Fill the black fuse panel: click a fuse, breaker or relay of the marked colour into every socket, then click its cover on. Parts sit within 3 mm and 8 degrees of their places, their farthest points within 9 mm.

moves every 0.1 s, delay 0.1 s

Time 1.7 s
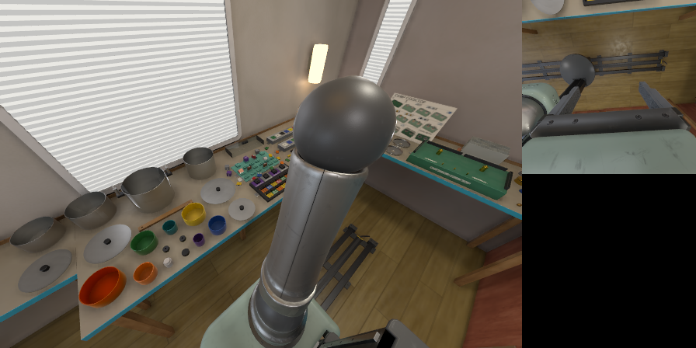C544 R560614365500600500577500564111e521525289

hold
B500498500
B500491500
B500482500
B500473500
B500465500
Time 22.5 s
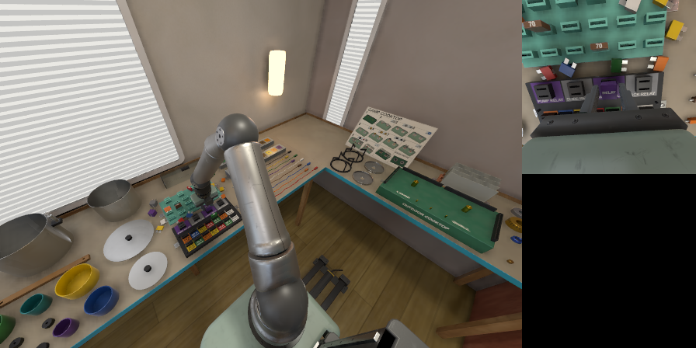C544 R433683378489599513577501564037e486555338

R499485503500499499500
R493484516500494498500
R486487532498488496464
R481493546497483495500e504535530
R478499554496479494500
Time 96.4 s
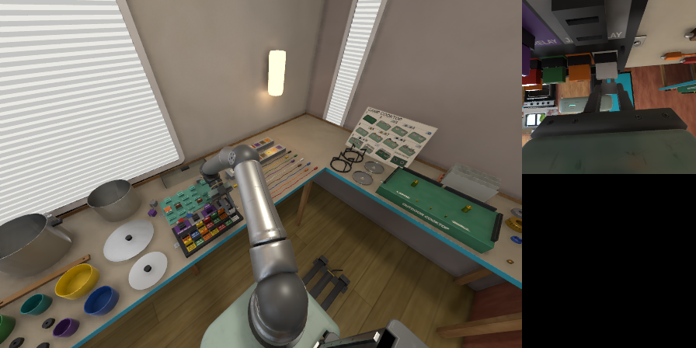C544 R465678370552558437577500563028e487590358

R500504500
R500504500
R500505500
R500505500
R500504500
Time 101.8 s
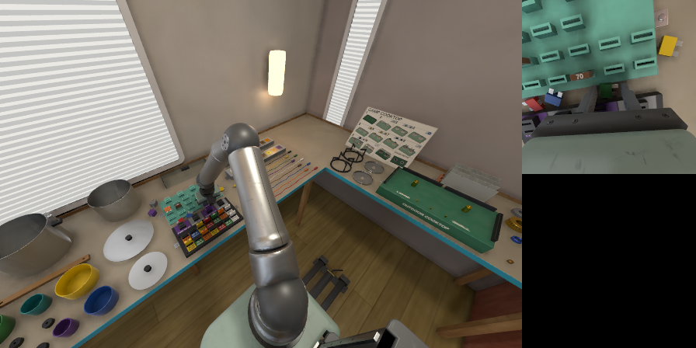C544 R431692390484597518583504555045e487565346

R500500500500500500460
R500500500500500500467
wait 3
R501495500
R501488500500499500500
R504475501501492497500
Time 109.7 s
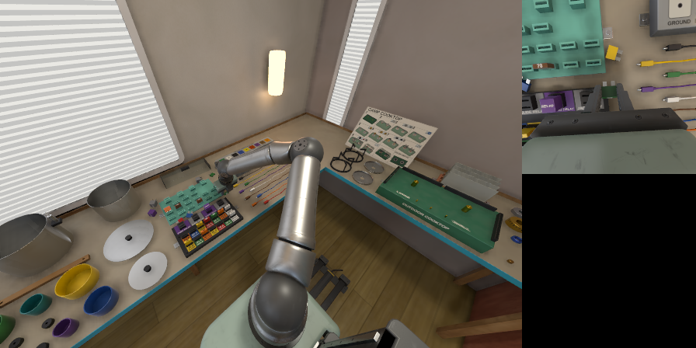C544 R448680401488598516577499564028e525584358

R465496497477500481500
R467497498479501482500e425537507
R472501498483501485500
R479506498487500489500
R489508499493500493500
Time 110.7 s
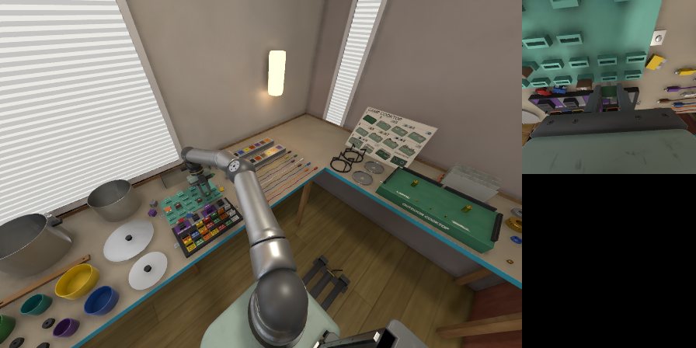C544 R428682399523593472577500564028e483606360

hold
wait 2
R500503499
R501506499501500501500
R501506500
R500504501
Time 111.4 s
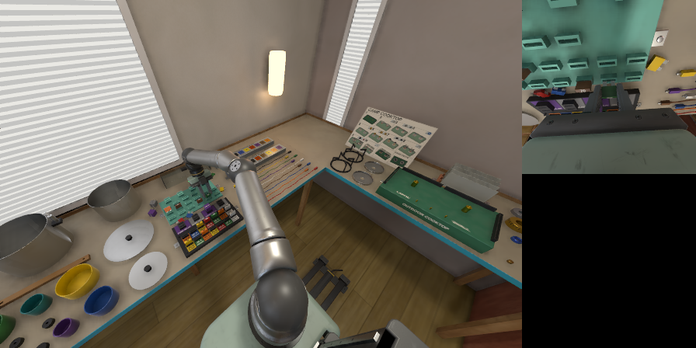C544 R428684399522594473577500564028e484606361

R499505500
R499505500
R500503501
hold
hold
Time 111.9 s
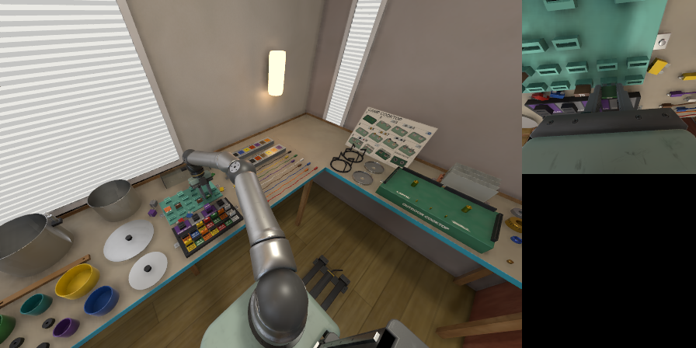C544 R428686399522594473577500564028e484607361

R500501500
R500502500500500500511
hold
hold
hold
hold
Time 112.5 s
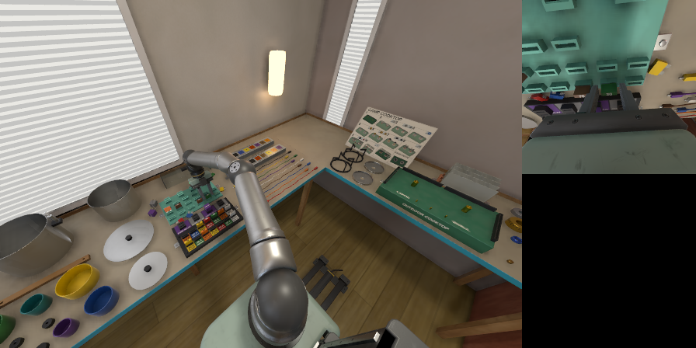C544 R428686399522594473577500564039e484608361

hold
R500493500
R500486500500498501500
R500487500500489504500
R500492500499478509500e515492503
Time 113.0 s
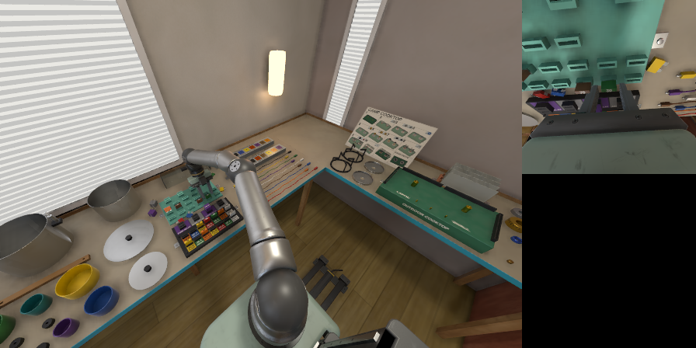C544 R428683399522594474574501567039e485604361

R500496500499469512500e522494504
R500498500500463514500e523494505
R499500500501461513500
R500500500501460512500
R500500500502459511500e522498503
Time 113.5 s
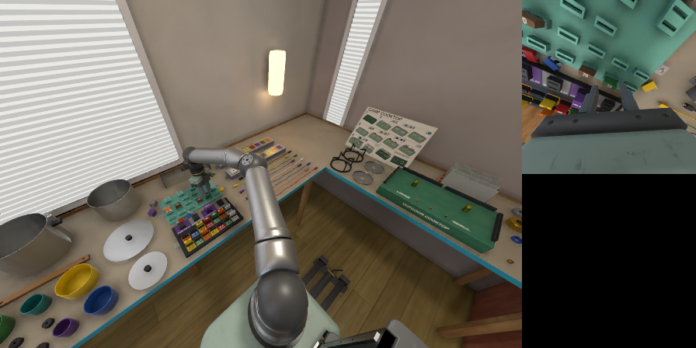C544 R428681399513598486517512598039e497600363

R500500500503460510500
R500500500504462509500
R500500500504465507481e519499501
R500500500504473505500
R500501500503481503500
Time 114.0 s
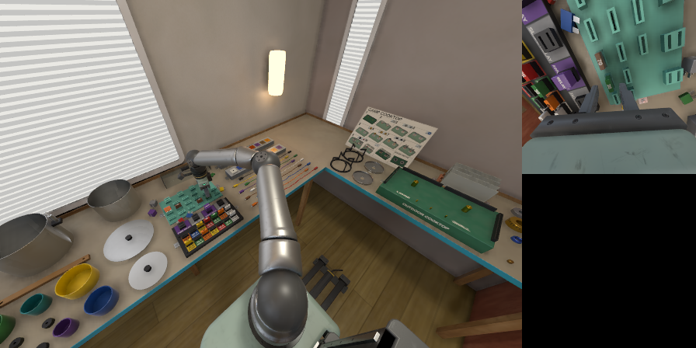C544 R428681399502600498447503585020e507600364

R500499500502490502500
hold
hold
hold
hold
R500507500500501500500
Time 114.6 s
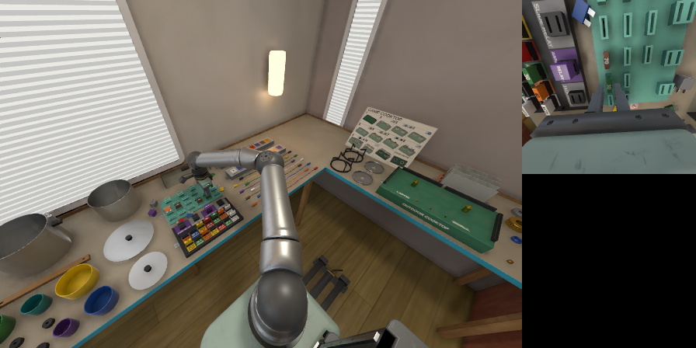C544 R428681399500600500436500577020e508600364

R500512500500502500500
R500512500500502500500
R500509500
hold
hold
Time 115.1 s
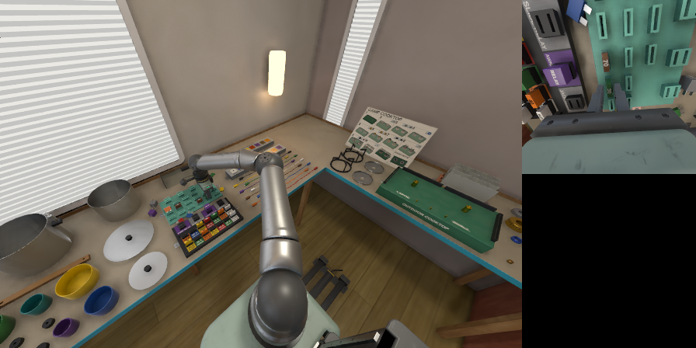C544 R428686399500600500438500578020e508602364

R500500500500500500481
hold
hold
hold
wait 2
R500494500e502500500
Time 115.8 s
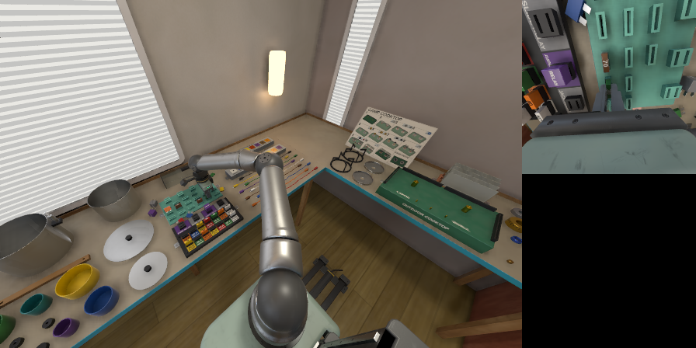C544 R428686399500600500438500578008e508602364

R500486499e503495499
R500477490e506485497
R500471479e509479496
R501471465e511476495
R501476453499499500500e512475493
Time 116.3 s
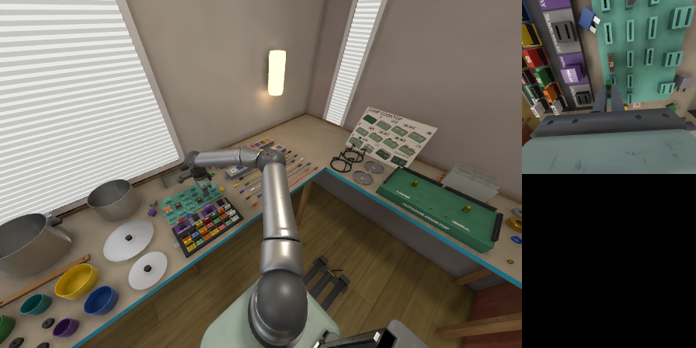C544 R428675393500600501438499579008e512593362

R500485446e510478493
R501492443e506482494
R501498442e503485495
R501502442499499500500e499489496
R500506443e495492497
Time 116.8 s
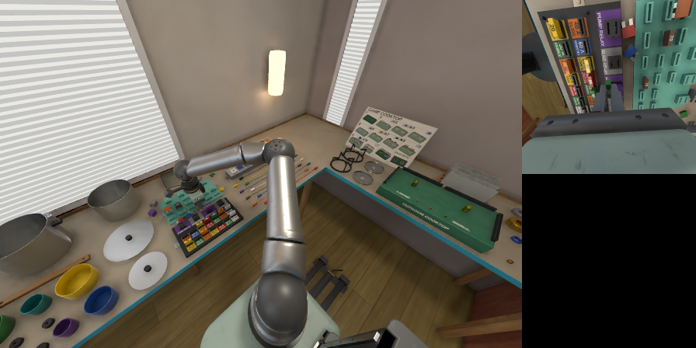C544 R428669362500600501437499578008e515583359

R500510446e490495498
R501515459e488501500
R501519473
R500517486
R500511496
